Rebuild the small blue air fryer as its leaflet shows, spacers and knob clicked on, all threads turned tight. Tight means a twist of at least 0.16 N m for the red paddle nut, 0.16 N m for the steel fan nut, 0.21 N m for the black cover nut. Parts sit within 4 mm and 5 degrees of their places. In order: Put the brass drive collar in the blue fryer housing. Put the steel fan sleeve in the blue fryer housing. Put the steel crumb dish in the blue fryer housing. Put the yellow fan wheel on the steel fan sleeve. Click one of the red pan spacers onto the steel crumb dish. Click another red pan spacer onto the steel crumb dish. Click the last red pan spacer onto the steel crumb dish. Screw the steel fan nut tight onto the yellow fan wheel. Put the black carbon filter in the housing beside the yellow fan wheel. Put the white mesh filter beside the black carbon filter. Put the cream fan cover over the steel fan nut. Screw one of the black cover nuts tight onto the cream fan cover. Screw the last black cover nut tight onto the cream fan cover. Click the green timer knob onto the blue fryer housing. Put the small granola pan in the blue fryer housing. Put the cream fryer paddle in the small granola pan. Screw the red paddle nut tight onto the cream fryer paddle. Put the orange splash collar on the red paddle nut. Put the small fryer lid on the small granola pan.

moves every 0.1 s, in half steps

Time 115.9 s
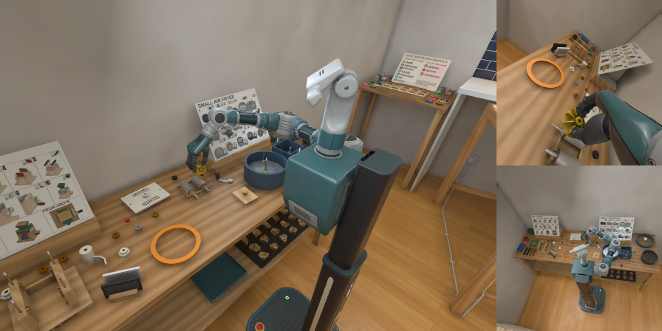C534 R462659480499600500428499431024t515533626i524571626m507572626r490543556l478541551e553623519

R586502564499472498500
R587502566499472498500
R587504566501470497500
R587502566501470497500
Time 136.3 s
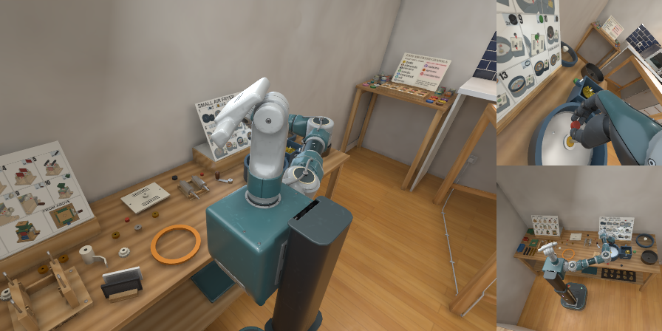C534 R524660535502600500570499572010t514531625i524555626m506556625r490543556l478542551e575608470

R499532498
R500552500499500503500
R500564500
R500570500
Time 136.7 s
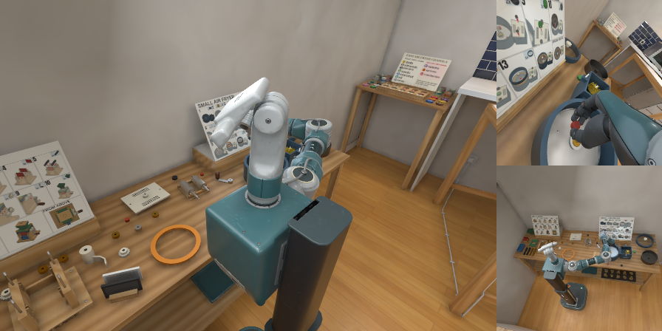C534 R524671535501600499570500571010t514531625i524555626m506556625r490543556l478542551e574611470

R497568499
R498562496
R500552496i498493497m500494497
R501538497e493506503
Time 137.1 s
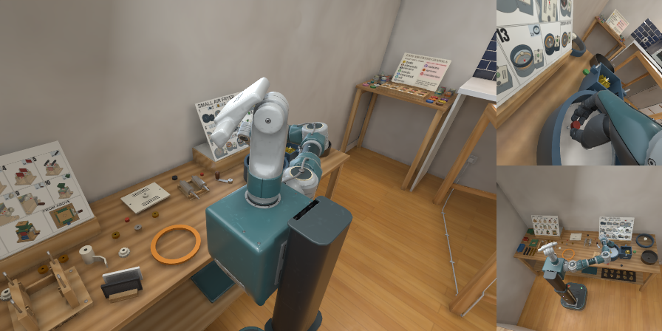C534 R523684535501600499570500572010t514530625i524555625m506556625r490543556l478542551e572614471

R501526497e493502503
R498512496
hold
hold
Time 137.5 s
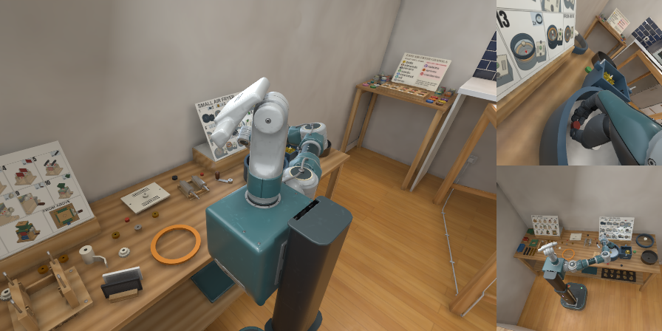C534 R523688535500600499570500572010t514530625i524554625m507556625r490543556l478542551e571615472

R501498497
hold
R502502499
R502506499
R502508499
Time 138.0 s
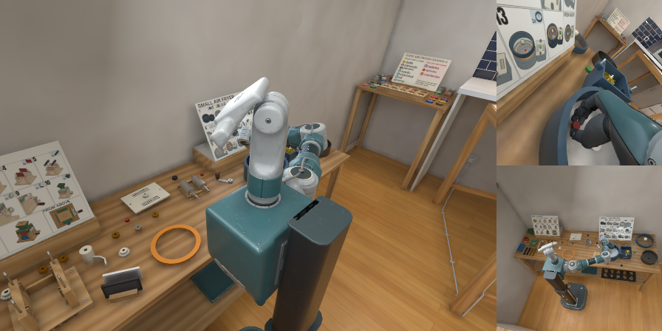C534 R524689535500600499570500571010t514530625i524554625m507556625r490543556l478542551e571615472

R499508498
R499508498
R501508497
R501504497
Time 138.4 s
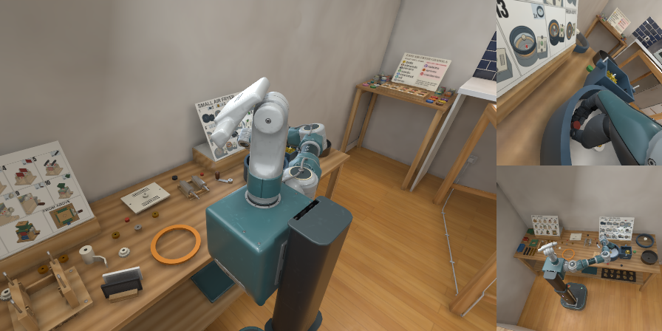C534 R524691535500600499570500572010t514530625i524554625m507556625r490543556l478542551e571616472

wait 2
Rt501506499i499497499m500497499
Rt501500500i500499500m500499500
Rt500499500i500501500m500501500
Rt500499500i500502500m500502500
Rt500498500i500503500m500503500
Rt500497500i500503500m500503500
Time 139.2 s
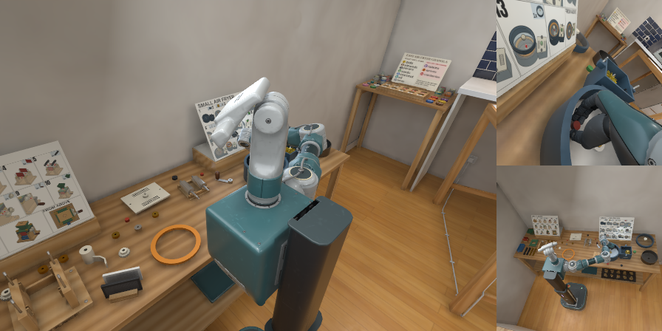C534 R524691535500600499570500572014t515528625i524557625m507558625r490543556l478542551e571616472

Rt500492499i500511500m500510500r500499504l500499503
Rt500492499m500510500
R500500496r500498507l501498506
Rl500499503
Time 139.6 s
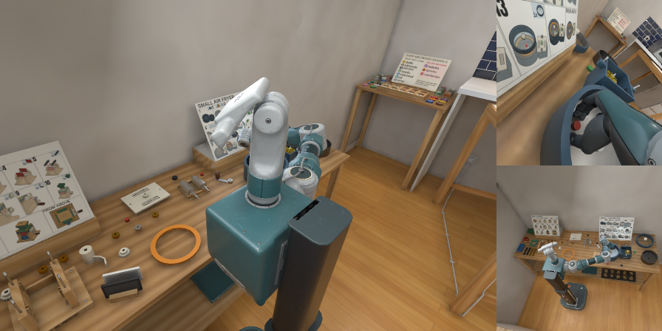C534 R524691535500600499570500572032t514521624i524567625m507567625r490542560l478540554e571616472

R501492497t501502500i500502500r500500503
R501480497502500499500t501504500m499501500r500500502l500500502
R502472499509500494500t500505500r500500502
R507474501516500485500
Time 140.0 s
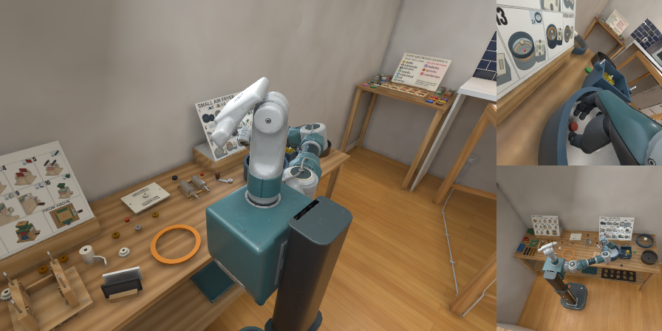C534 R524688536502600502570497572030t515523624i524568625m506569625r490541564l478540557e572615472

R513482506518500482500t500502500m500499500r500500502l500500502
R516492508517500484500r500499501
R514500507513500488500
R507500501l501499501
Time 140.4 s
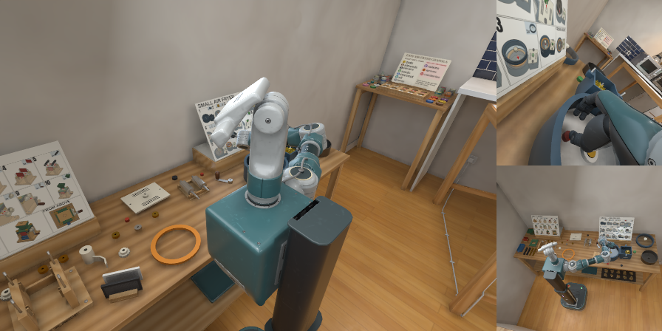C534 R527686538513598513569482570028t515525624i524569625m506568625r490540566l478540559e571615472

hold
hold
hold
R501500497
R501504497
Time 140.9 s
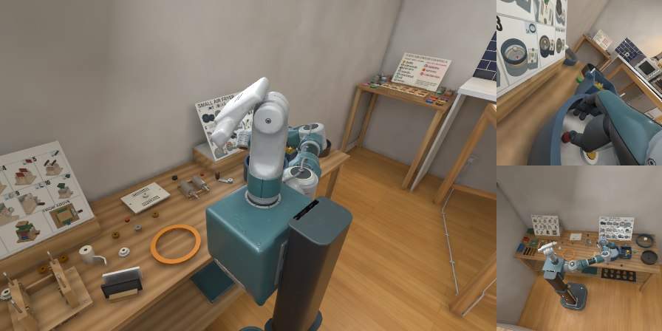C534 R528686538514598514568481570028t515525624i524569625m506568625r490540566l479539560e571615472

R501506497
R498508496
R501512497
R501516497
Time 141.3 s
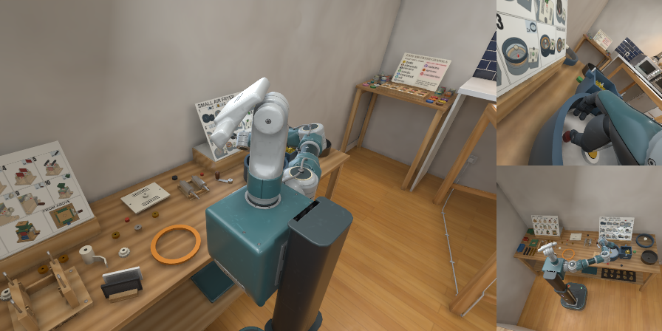C534 R527687538513598514569481570026t515527624i524569625m506568625r490540566l479539560e570616472

R502518499t501498501
R504522498t501497501
R500500500500500500500t501496502
R504500498t502495502
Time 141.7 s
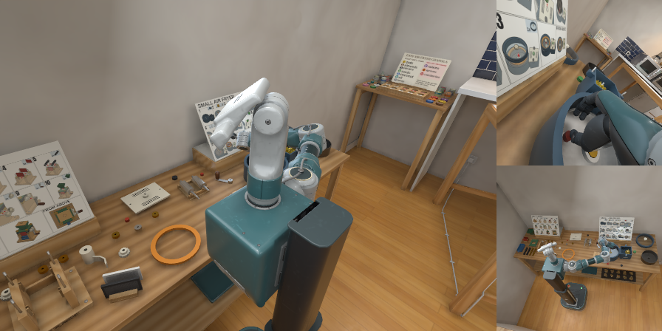C534 R527687538512598513569482570027t514526624i524569625m506568625r490540566l479539560e570616472

hold
Rt502497501
hold
hold
R501488497501500497500
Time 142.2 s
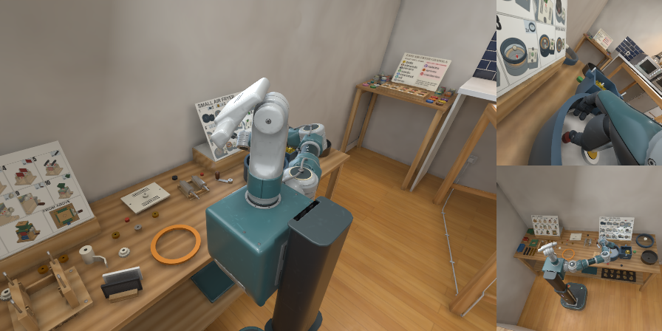C534 R528687538513598514569482570028t515526625i524569625m506568625r490540566l479539560e571616472

R503470497
R501444497t500499500
R500426496t500501499
R500416496t499502499
